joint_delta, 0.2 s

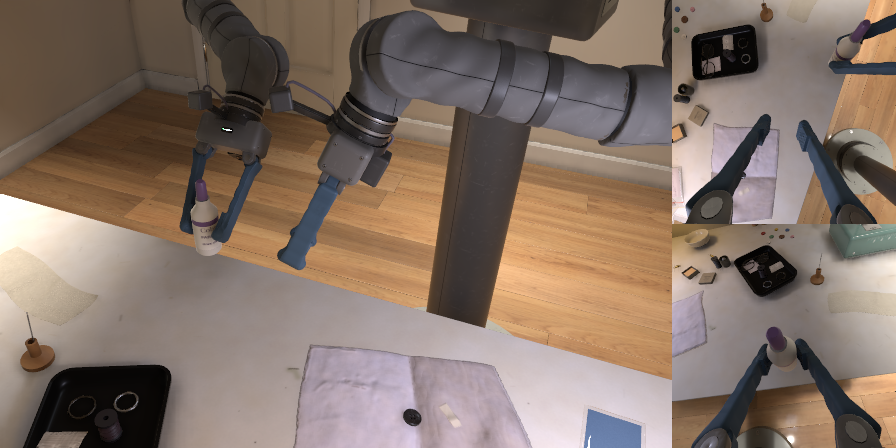R joints 51 52 -76 114 40 -67 81, 597 -200 85, 69 15 -70, 21 -98 0, 35. L joints 66 20 -70 89 -147 91 -34, 618 -17 152, 30 -30 -91, -91 -37 -18, 42. Camera 1079 330 607, -68 -43 -59, -55 84 1

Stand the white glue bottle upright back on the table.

R500501500500500501500491 L561413469427530545548500
